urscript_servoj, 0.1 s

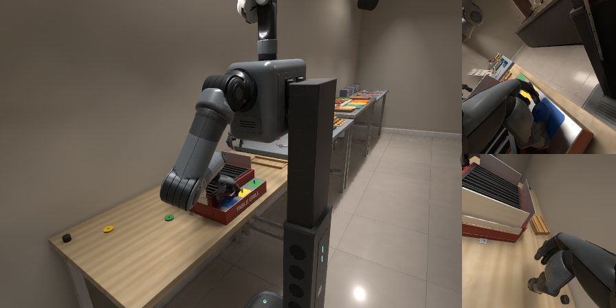R joints 4 51 0 88 83 -72 -59, 506 -432 168, 0 0 -100, 58 81 0, 39, tips 16 19 124, 26 74 125, 6 75 125, -13 40 67. L joints 1 44 -62 126 44 -54 -49, 248 16 85, 9 -5 -99, 29 96 -2, 20, tips 17 -21 108, 26 -71 109, 6 -44 65, -13 -41 58. Torso joints 875. Base. Camera -381 810 656, 57 -75 -33, -81 -58 -6
servoj([0.0691, 0.8944, 0.0005, 1.5299, 1.4414, -1.2571, -1.0384]) # right
rq_move(151) # right
set_thumb([0.016, 0.019, 0.124]) # right
set_index([0.026, 0.074, 0.125]) # right
set_middle([0.006, 0.075, 0.125]) # right
set_ring([-0.013, 0.040, 0.067]) # right
servoj([0.0170, 0.7758, -1.0837, 2.2065, 0.7602, -0.9500, -0.8605]) # left
rq_move(201) # left
set_thumb([0.017, -0.021, 0.108]) # left
set_index([0.026, -0.071, 0.109]) # left
set_middle([0.006, -0.044, 0.065]) # left
set_ring([-0.013, -0.041, 0.058]) # left
set_torso([0.875])
set_base([0.000, 0.000, 0.0000])

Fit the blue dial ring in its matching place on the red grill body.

servoj([0.0696, 0.8943, 0.0003, 1.5290, 1.4415, -1.2573, -1.0388]) # right
rq_move(150) # right
servoj([0.0176, 0.7723, -1.0862, 2.1962, 0.7604, -0.9438, -0.8652]) # left
rq_move(240) # left
set_thumb([0.018, -0.023, 0.106]) # left
set_index([0.026, -0.068, 0.108]) # left
set_base([0.000, 0.000, 0.0001])
